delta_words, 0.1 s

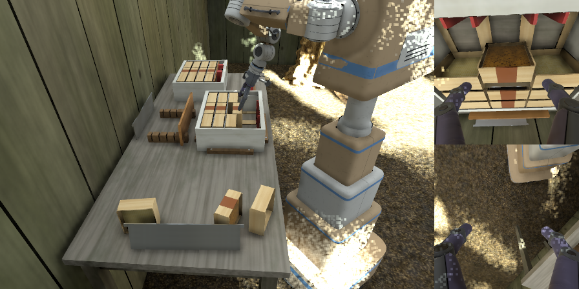R 608 492 1403, 0 100 0, -92 0 -40, 111, tips 0 -64 146, 0 64 146. L 81 575 1137, -40 92 4, -8 1 -100, 114, tips 0 66 147, 0 -65 147. Base. Camera 728, -2 58 81, 100 4 0

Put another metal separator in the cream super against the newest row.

R right 0 close 1t500500500i500500500 L up 13 tipaway 0 close 1t500499500i500500500 B500500500
